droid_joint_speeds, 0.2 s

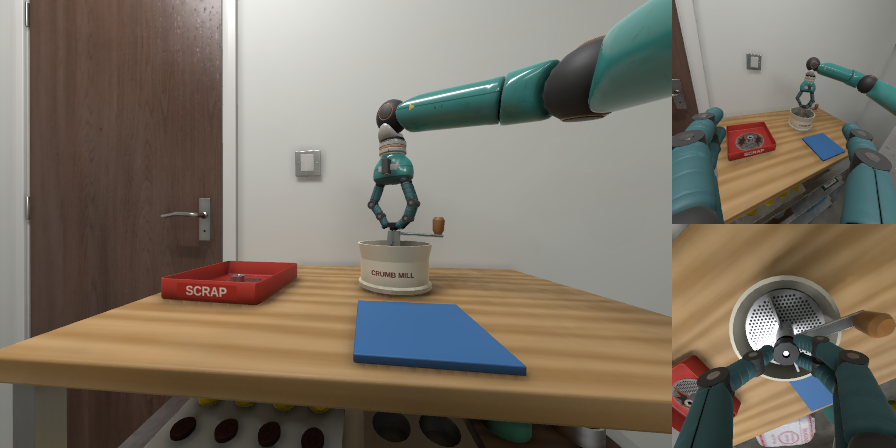R joints 116 77 -76 75 -79 99 -5, 580 -366 144, 0 0 -100, -87 -49 0, 19, tips 0 -18 144, 12 18 146, -12 19 146. L joints 46 58 29 131 -76 61 -90, 441 179 318, 48 -87 -7, -87 -49 8, 126, tips 0 75 145, 12 -74 147, -12 -74 147. Torso joints 393. Base. Head -25 0. Camera 179 -38 141, 91 -42 0, -42 -91 0

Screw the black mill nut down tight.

[0.02, -0.01, -0.03, -0.03, 0.00, 0.00, 1.94, 0.96, 0.000, 0.000, 0.000, 0.000, 0.000, 0.000, 0.000, 0.000, 0.000, 0.00, 0.00, -0.01, 0.00, 0.00, 0.00, 0.00, 0.00, 0.000, 0.000, 0.000, 0.000, 0.000, 0.000, 0.000, 0.000, 0.000, 0.000, 0.000, 0.000, 0.00, 0.00, 0.00]
